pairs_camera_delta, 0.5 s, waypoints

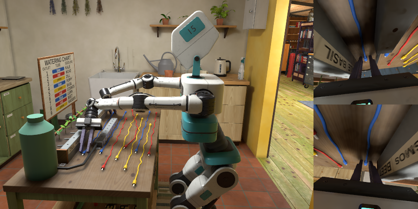R -324 56 1837, 5 48 87, -100 -3 8, 24. L -357 226 1227, -4 87 -49, 100 3 -3, 24. Base. Camera 570, 1 -96 -27

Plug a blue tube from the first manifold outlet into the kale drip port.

R: position x=+0 y=+2 z=+1 rotation rx=-0.2 ry=-0.1 rz=-0.1 grip=-24 | L: position x=+0 y=+1 z=+0 rotation rx=+0.1 ry=+0.0 rz=+0.0 grip=-24 | base forward=+0 left=+0 turn_left=+0.0
